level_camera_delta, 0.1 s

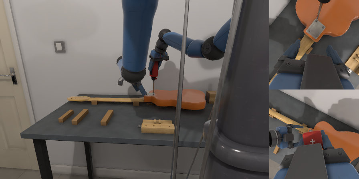R 120 149 1026, -24 88 41, 86 -1 51, 46. L 32 289 984, 46 87 19, 38 0 -92, 94. Base. Camera 391, -1 27 96, 100 2 0

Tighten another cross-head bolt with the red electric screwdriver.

R500516501499500500490 L499502503500500500500 B500500500
